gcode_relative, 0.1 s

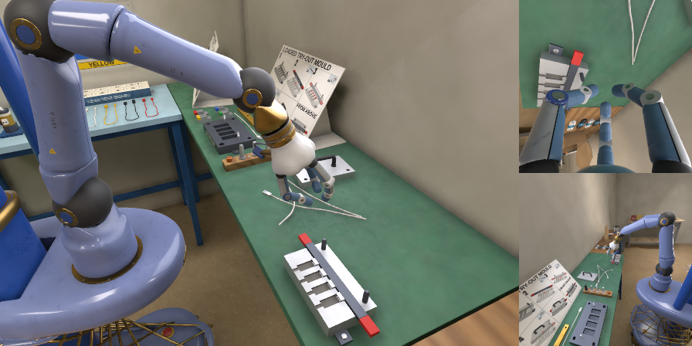R 543 -63 140, 46 -4 -88, 87 23 44, 24, tips 0 -20 146, 17 10 145, -17 10 146. Base. Camera 386 -556 532, 7 83 -55, 99 -11 -4

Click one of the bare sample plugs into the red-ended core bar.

G91 G1 X-2.3 Y27.8 Z3.2 A1.2 B-1.8 C-0.1 S17.0
M100 (thumb) 0.0 -12.2 5.6
M100 (index) 13.3 8.1 7.6
M100 (middle) -14.3 8.1 7.7
